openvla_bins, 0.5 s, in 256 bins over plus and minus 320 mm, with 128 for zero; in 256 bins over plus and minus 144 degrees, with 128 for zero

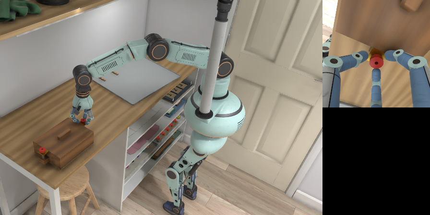R -375 59 1527, -13 78 61, -80 -45 40, 34, tips 0 -25 146, 22 13 147, -22 13 146. Base. Camera 1115, 13 -79 -60

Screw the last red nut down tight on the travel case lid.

128 128 128 135 86 96 62 128 128 128 128 128 128 128 128 128 128 128 128
